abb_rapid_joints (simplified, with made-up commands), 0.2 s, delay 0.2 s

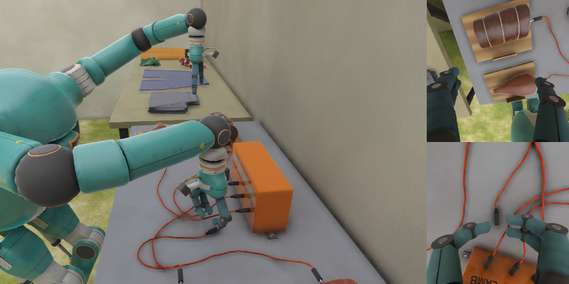R joints 114 60 -77 78 96 -91 -86, 610 -212 41, 0 -1 -100, -63 78 -1, 23, tips 0 -20 130, 12 20 131, -12 20 131. L joints 139 84 -85 89 -68 106 -53, 516 325 229, 0 0 -100, 0 -100 0, 126, tips 0 75 145, 12 -74 147, -12 -74 147. Torso joints 358. Base. Camera 635 -741 517, -4 89 -45, 100 6 3
T_ROB_R: MoveAbsJ [114.3,60.3,-76.5,78.0,96.1,-90.5,-85.8], v10, fine, tool0;
T_ROB_R: g_MoveTo 22.6;
T_ROB_R: Set_thumb [0.0,-19.9,129.9];
T_ROB_R: Set_index [11.5,19.7,130.7];
T_ROB_R: Set_middle [-11.5,19.8,130.9];
T_ROB_L: MoveAbsJ [138.8,84.3,-84.9,88.6,-68.4,106.0,-53.4], v10, fine, tool0;
T_ROB_L: g_MoveTo 126.1;
T_ROB_L: Set_thumb [0.0,75.1,145.4];
T_ROB_L: Set_index [11.5,-74.0,146.6];
T_ROB_L: Set_middle [-11.5,-74.0,146.6];
Set_torso [358.3];
Set_base [0.0,0.0,0.0];

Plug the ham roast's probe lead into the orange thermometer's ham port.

T_ROB_R: MoveAbsJ [111.0,59.9,-76.8,78.5,94.1,-87.5,-85.8], v100, fine, tool0;
T_ROB_R: g_MoveTo 19.6;
T_ROB_R: Set_thumb [0.0,-18.7,130.0];
T_ROB_R: Set_index [11.5,17.7,130.7];
T_ROB_R: Set_middle [-11.5,18.6,130.9];
Set_base [-0.1,0.0,0.0];
